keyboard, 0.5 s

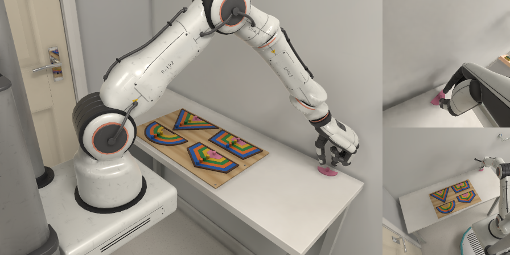R 493 637 890, 2 99 14, 99 0 -15, 5, tips 21 47 176, 22 86 178, 9 62 105, -14 57 94, -30 55 85. Base. Camera 690, 2 51 86, 100 -3 0

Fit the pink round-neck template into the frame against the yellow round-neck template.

> d5 f6 x1
